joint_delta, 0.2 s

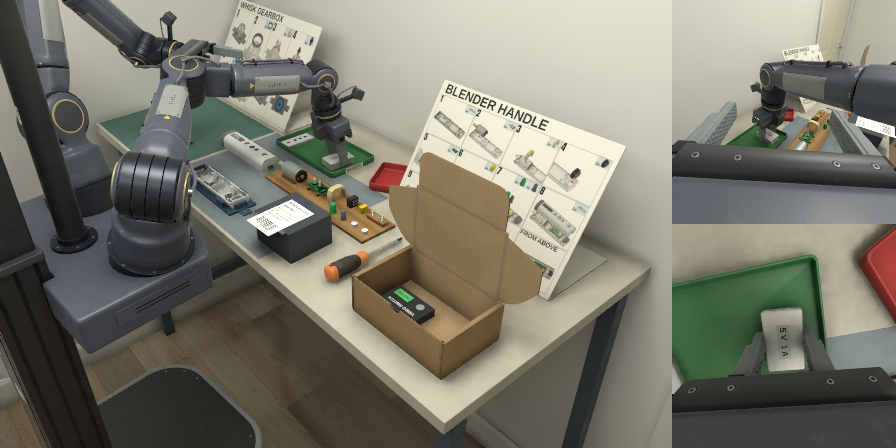R joints -48 95 -91 69 78 71 171, 622 -71 23, 19 -4 -98, -19 -98 0, 43. L joints 15 17 -3 122 85 67 31, 457 125 263, 47 -88 -7, -88 -47 -6, 110. Torso joints 528. Base. Camera -339 -1097 766, 56 61 -56, 72 -69 -3

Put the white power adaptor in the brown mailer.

R491469493512483515475490 B500500500
